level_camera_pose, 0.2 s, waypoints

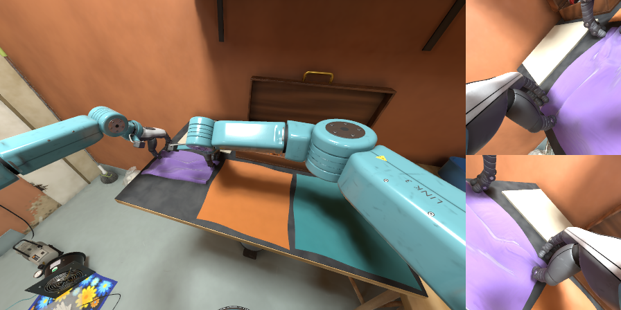R -75 413 407, -1 100 -1, 15 1 99, 26, tips 16 31 122, 21 68 124, 4 76 124. L -275 412 458, 0 100 1, -41 1 -91, 31, tips 15 -24 124, 21 -68 124, 4 -72 124. Base. Head -3 43. Camera 427, 0 68 73, 100 0 0
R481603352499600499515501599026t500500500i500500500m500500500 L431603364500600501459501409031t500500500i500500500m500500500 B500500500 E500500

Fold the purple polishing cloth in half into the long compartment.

R481604352499600499515502599018t500505499i500497500m500496500 L431604365500600502459502409017t501491498i500503499m500504500 E500499
